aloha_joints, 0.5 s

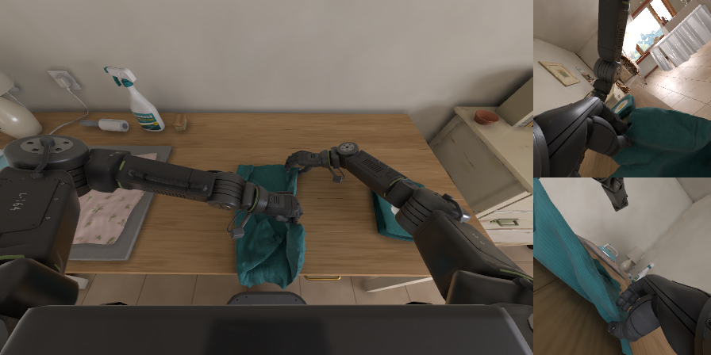R joints 49 30 -64 53 136 -59 -99, 566 -97 824, 6 52 -85, 11 84 53, 25, tips 13 20 105, 17 58 105, 3 58 105, -10 58 102, -23 60 92. L joints 79 35 -110 124 54 -15 15, 326 -72 926, -1 -39 -92, 0 92 -39, 0, tips 12 -32 104, 18 -42 105, 3 -40 106, -10 -38 102, -24 -40 92. Torso joints 742. Base. Head 0 54. Camera 127 -1 1402, 58 0 -81, 0 -100 0
[1.382, 0.612, -1.920, 2.171, 0.936, -0.258, 0.268, 0.00, 0.012, -0.032, 0.104, 0.018, -0.042, 0.105, 0.003, -0.040, 0.106, -0.010, -0.038, 0.102, -0.024, -0.040, 0.092, 0.862, 0.520, -1.125, 0.918, 2.376, -1.034, -1.729, 0.31, 0.013, 0.020, 0.105, 0.017, 0.058, 0.105, 0.003, 0.058, 0.105, -0.010, 0.058, 0.102, -0.023, 0.060, 0.092, 0.742, 0.000, 0.000, 0.000, -0.002, 0.950]

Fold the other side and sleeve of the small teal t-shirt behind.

[1.383, 0.612, -1.920, 2.171, 0.937, -0.258, 0.268, 0.00, 0.018, -0.067, 0.083, 0.015, -0.021, 0.094, 0.004, -0.028, 0.099, -0.010, -0.038, 0.102, -0.023, -0.040, 0.092, 0.966, 0.555, -1.277, 1.041, 2.182, -0.918, -1.488, 0.31, 0.012, 0.020, 0.105, 0.017, 0.058, 0.105, 0.003, 0.058, 0.105, -0.010, 0.058, 0.102, -0.023, 0.061, 0.092, 0.742, 0.000, 0.000, 0.000, -0.002, 0.949]
